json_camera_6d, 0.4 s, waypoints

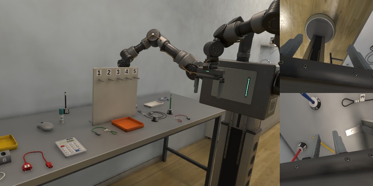R -104 -22 1575, 8 95 31, 54 22 -81, 31. L 323 0 972, -7 97 23, -68 -21 70, 110. Base. Camera 503, 7 -97 -23
{"right": {"position": [-0.104, -0.022, 1.575], "rotation": [0.839, -0.235, 0.492, 0.539, 0.224, -0.812], "gripper": 0.031}, "left": {"position": [0.323, 0.000, 0.972], "rotation": [-0.730, 0.107, -0.675, -0.680, -0.212, 0.702], "gripper": 0.110}, "base": [0.000, 0.000, 0.000]}

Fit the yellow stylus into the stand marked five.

{"right": {"position": [-0.172, 0.004, 1.577], "rotation": [0.571, -0.067, 0.818, 0.813, 0.186, -0.552], "gripper": 0.031}, "left": {"position": [0.323, 0.000, 0.972], "rotation": [-0.730, 0.107, -0.675, -0.680, -0.212, 0.702], "gripper": 0.110}, "base": [0.000, 0.000, 0.000]}
